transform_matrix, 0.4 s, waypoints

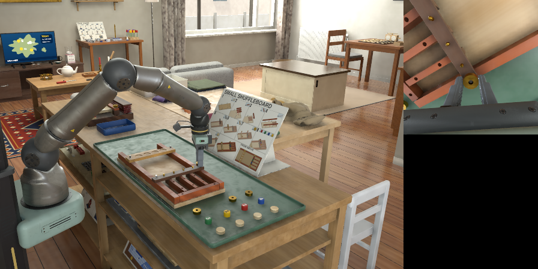R 530 -274 78, 0 0 -100, 67 74 0, 27. Base. Camera -558 -1156 693, 73 59 -34, 63 -78 0
matrix: -0.739 0.673 -0.001 0.530 0.673 0.739 0.003 -0.274 0.003 0.002 -1.000 0.078; gripper: 0.027
base: 0.000 0.000 0.000

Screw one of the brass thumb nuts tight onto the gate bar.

matrix: -0.716 0.698 0.000 0.530 0.698 0.716 0.003 -0.274 0.003 0.002 -1.000 0.078; gripper: 0.000
